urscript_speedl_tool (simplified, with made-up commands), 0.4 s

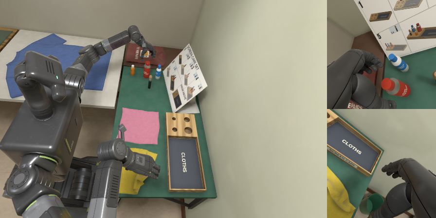R 27 748 271, 0 100 0, 100 0 3, 96, tips 15 -12 123, 21 106 124, 4 106 125, -13 107 122, -28 104 102. L 11 802 1086, -1 100 -1, -87 -1 -50, 75, tips 15 -2 125, 21 -92 126, 4 -92 125, -12 -93 122, -28 -94 107. Base. Camera 1002, 12 78 62, 99 -15 0

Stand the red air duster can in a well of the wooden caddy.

right: speedl(in_tool([0.000, 0.000, 0.000, 0.00, 0.00, 0.00]), a=5)
right: rq_move(0)
right: set_thumb([0.000, 0.000, 0.000])
right: set_index([0.000, 0.000, 0.000])
right: set_middle([0.000, 0.000, 0.000])
right: set_ring([0.000, 0.000, 0.000])
right: set_little([0.000, 0.000, 0.000])
left: speedl(in_tool([-0.032, -0.036, 0.057, -0.01, 0.00, -0.08]), a=5)
left: rq_move(55)
left: set_thumb([0.000, 0.000, 0.000])
left: set_index([0.000, 0.000, 0.000])
left: set_middle([0.000, 0.000, 0.000])
left: set_ring([0.000, 0.000, 0.000])
left: set_little([0.000, 0.000, 0.000])
set_base([0.000, 0.000, 0.000])
